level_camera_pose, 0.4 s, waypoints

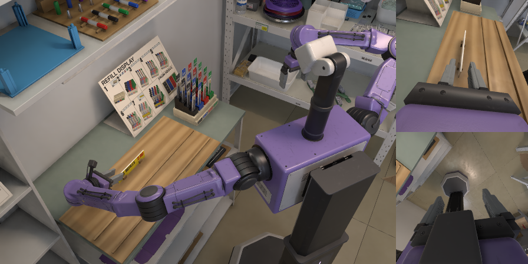R 373 968 1179, 0 100 0, 90 0 43, 94. L -344 1196 884, 48 48 73, 84 0 -54, 32. Base. Camera 1265, -1 73 68, 100 1 0
R593742545500600500590500543094 L414799471548548573584500446032 B500500500

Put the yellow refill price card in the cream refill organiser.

L414801471548549573584500446032
